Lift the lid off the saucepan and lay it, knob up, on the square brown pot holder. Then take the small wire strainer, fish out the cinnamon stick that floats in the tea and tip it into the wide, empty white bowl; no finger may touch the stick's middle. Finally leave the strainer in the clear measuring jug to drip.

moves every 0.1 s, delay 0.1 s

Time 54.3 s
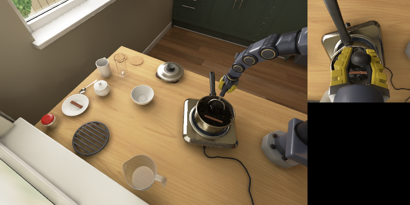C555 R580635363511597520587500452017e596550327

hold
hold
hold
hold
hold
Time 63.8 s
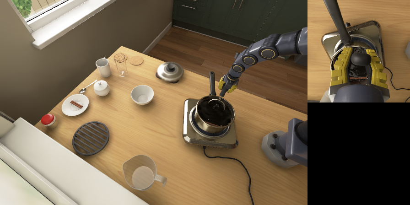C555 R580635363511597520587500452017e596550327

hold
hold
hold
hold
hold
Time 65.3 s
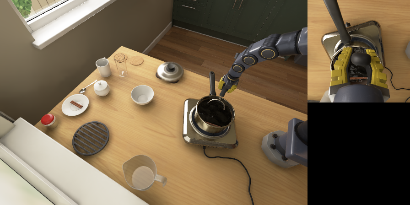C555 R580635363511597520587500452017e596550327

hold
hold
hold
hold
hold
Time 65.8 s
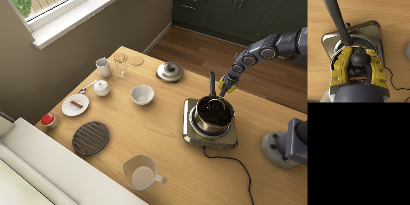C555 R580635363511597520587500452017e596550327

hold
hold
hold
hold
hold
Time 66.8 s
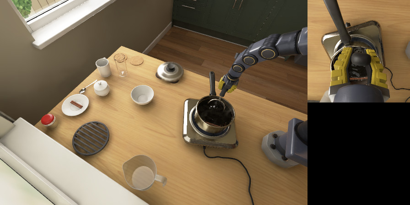C555 R580635363511597520587500452017e596550327

hold
hold
hold
hold
hold
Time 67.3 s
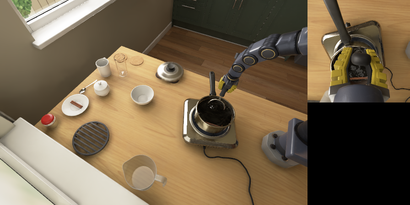C555 R580635363511597520587500452017e596550327

hold
hold
hold
hold
hold
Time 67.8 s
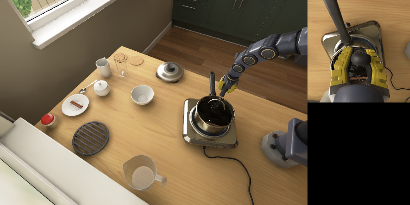C555 R580635363511597520587500452017e596550327

hold
hold
hold
hold
hold
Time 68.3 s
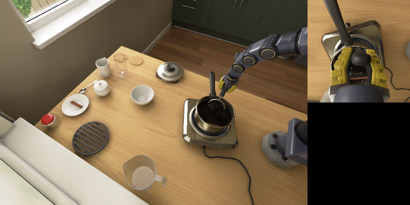C555 R580635363511597520587500452017e596550327

hold
hold
hold
hold
hold
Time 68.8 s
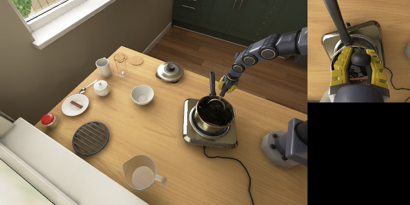C555 R580635363511597520587500452017e596550327

hold
hold
hold
hold
hold
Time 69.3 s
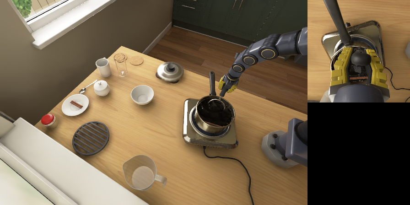C555 R580635363511597520587500452017e596550327

hold
hold
hold
hold
hold
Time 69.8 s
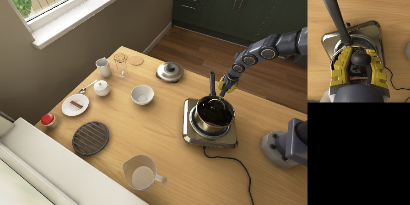C555 R580635363511597520587500452017e596550327

hold
hold
hold
hold
hold
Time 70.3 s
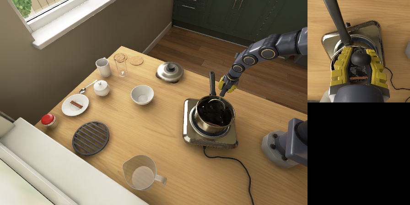C555 R580635363511597520587500452017e596550327

hold
hold
hold
hold
hold
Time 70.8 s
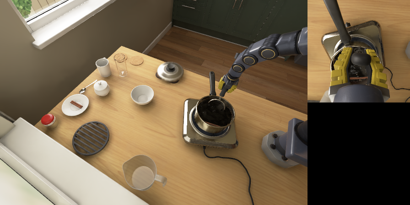C555 R580635363511597520587500452017e596550327

hold
hold
hold
hold
hold
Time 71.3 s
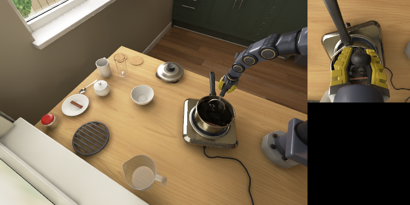C555 R580635363511597520587500452017e596550327

hold
hold
hold
hold
hold
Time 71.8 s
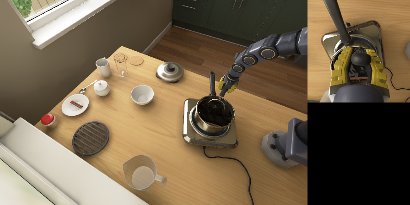C555 R580635363511597520587500452017e596550327

hold
hold
hold
hold
hold
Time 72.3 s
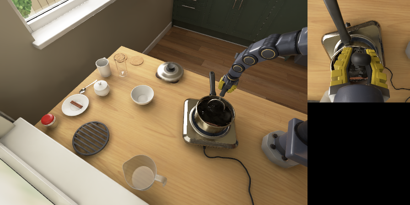C555 R580635363511597520587500452017e596550327

hold
hold
hold
hold
hold
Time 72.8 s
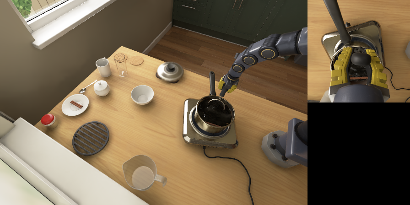C555 R580635363511597520587500452017e596550327

hold
hold
hold
hold
hold
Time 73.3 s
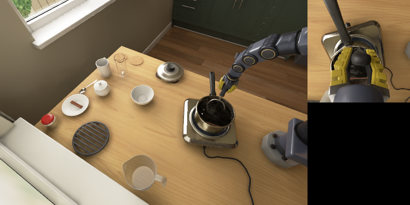C555 R580635363511597520587500452017e596550327

hold
hold
hold
hold
hold
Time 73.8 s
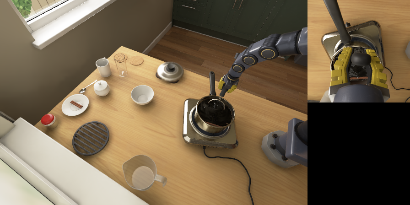C555 R580635363511597520587500452017e596550327

hold
hold
hold
hold
hold
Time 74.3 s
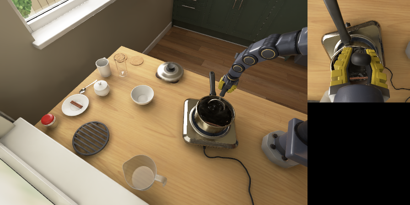C555 R580635363511597520587500452017e596550327

hold
hold
hold
hold
hold
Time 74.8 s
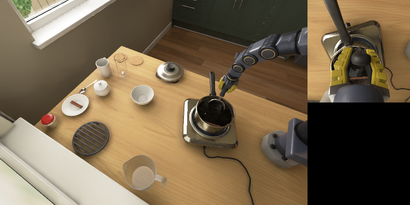C555 R580635363511597520587500452017e596550327

hold
hold
hold
hold
hold
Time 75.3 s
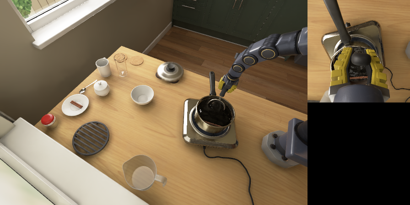C555 R580635363511597520587500452017e596550327

hold
hold
hold
hold
hold
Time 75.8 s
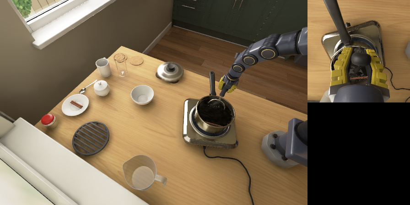C555 R580635363511597520587500452017e596550327

hold
hold
hold
hold
hold
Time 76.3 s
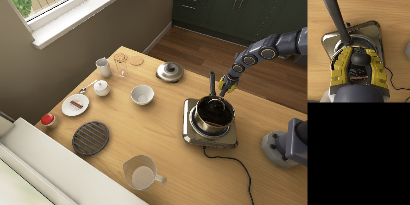C555 R580635363511597520587500452017e596550327

R500494499
R499488498501499499500
R497479496503498498500
R495473493505497498500
R493473487506497497500
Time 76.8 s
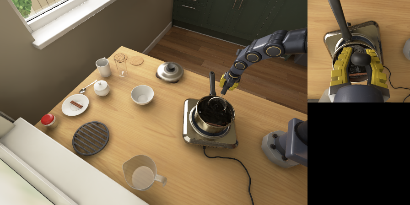C555 R579625360513596525589500455017e598546321

R490477480507496497500
R485483472509494496500
R482489467509494496500
R483493465509494496500
R485495467508495497500
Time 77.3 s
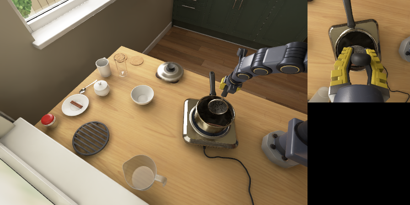C555 R572618346516590540593500463017e598548300

R487499472506497497500
R491504478504499498500
R494508487
R497510494
R499510499500500500500
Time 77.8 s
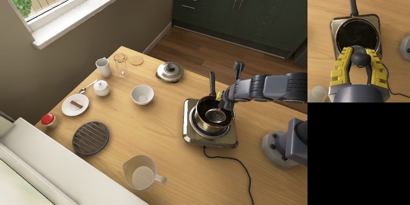C555 R567620336517587547594500466017e596554291

R500508501
R502505504
R503503507
R503501509
R504500510
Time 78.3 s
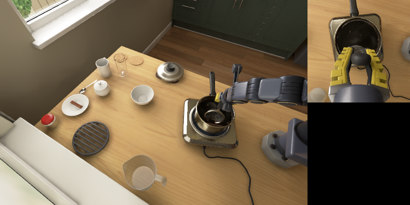C555 R568623339517587547594500466017e595555292

R504495510
R504490510
R506488513498501501500
R509489519496503502500
R513495527494505503500
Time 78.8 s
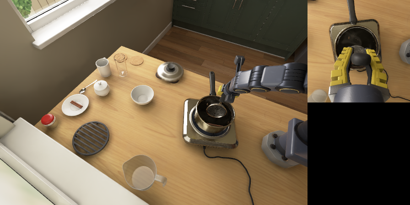C555 R571619346517588544593500464017e597550298

R516501533492506503500
R517506534491505503500
R516511531491505504500
R512517522493504503500
R506521513495502503500
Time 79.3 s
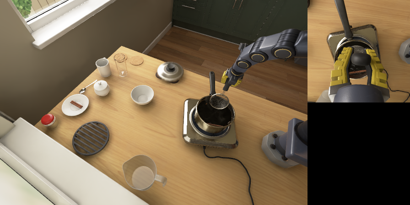C555 R579623362515595528589500455017e598546318

R503524507496500502500
R501524504497500502500
R502519501498500501500
R501512501499500501500
R500506500
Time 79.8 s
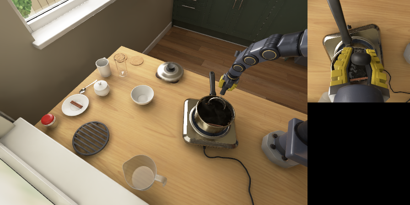C555 R580634364512596524589500455017e596550325

hold
hold
hold
hold
hold
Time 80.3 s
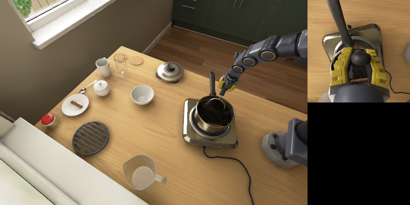C555 R580634364512596524589500455017e595551325

hold
hold
hold
hold
hold
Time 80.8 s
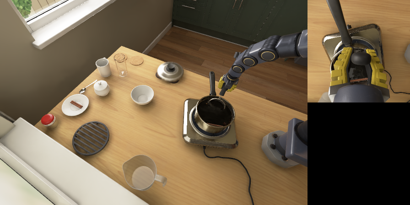C555 R580634364512596524589500455017e595551325

hold
hold
hold
hold
hold
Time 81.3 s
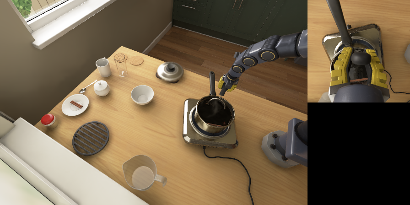C555 R580634364512596524589500455017e595551325

hold
hold
hold
hold
hold
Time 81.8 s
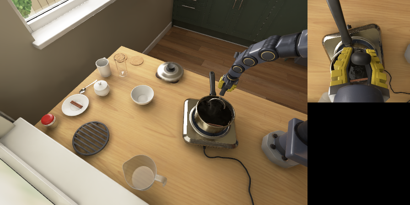C555 R580634364512596524589500455017e595551325

hold
hold
hold
hold
hold
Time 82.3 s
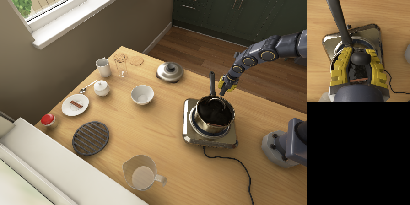C555 R580634364512596524589500455017e595551325

hold
hold
hold
hold
hold
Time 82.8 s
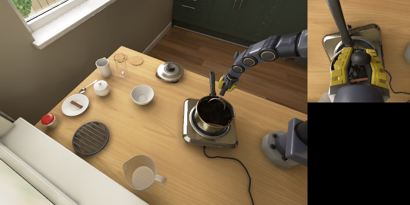C555 R580634364512596524589500455017e595551325

hold
hold
hold
hold
hold
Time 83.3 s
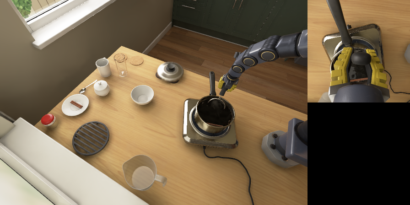C555 R580634364512596524589500455017e595551325

hold
hold
hold
hold
hold
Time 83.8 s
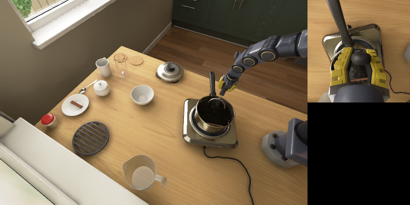C555 R580634364512596524589500455017e595551325

hold
hold
hold
hold
hold
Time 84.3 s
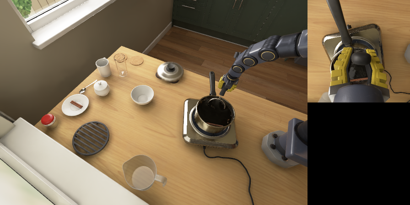C555 R580634364512596524589500455017e595551325

hold
hold
hold
hold
hold
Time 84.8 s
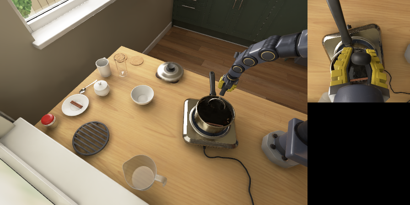C555 R580634364512596524589500455017e595551325

hold
hold
hold
hold
hold
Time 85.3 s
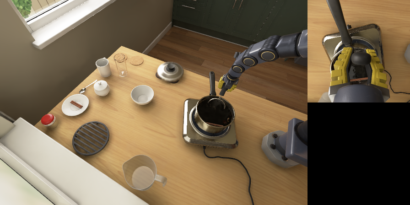C555 R580634364512596524589500455017e595551325

hold
hold
hold
hold
hold
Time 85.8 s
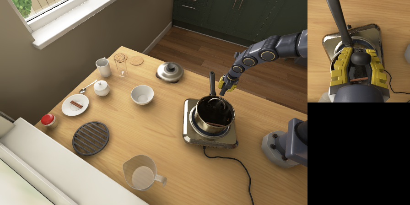C555 R580634364512596524589500455017e595551325

hold
hold
hold
hold
hold
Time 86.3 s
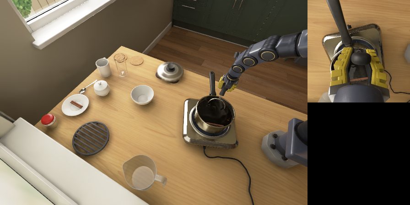C555 R580634364512596524589500455017e595551325

hold
hold
hold
hold
hold
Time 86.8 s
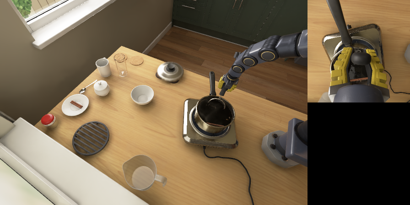C555 R580634364512596524589500455017e595551325

hold
hold
hold
hold
hold
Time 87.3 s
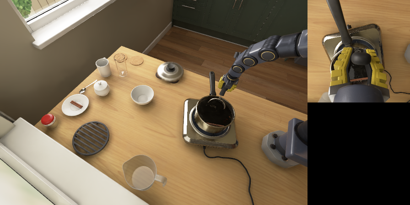C555 R580634364512596524589500455017e595551325

hold
hold
hold
hold
hold
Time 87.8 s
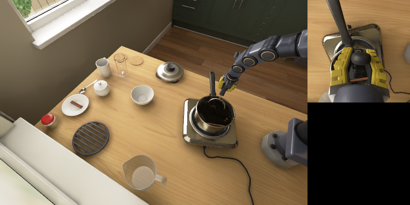C555 R580634364512596524589500455017e595551325

hold
hold
hold
hold
hold
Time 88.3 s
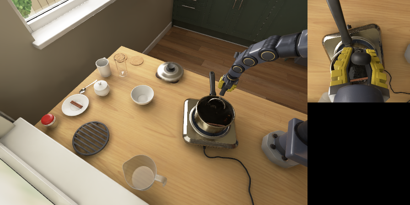C555 R580634364512596524589500455017e595551325

hold
hold
hold
hold
hold
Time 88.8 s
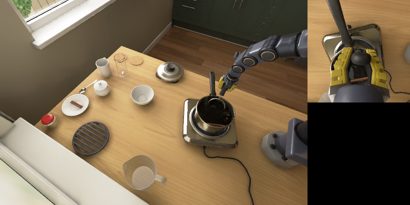C555 R580634364512596524589500455017e595551325

hold
R499496500
R499492499500499500500
R499485499501499499500
R498480497502498499500
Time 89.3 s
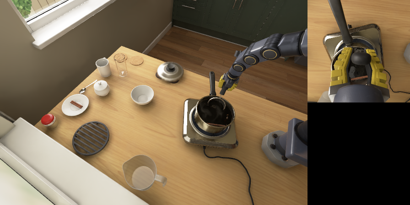C555 R580631364512596524590500455017e597549324

R496477493503497499500
R494477488504495498500
R491480481505493498500
R488485476507490498500
R487489471508489497500
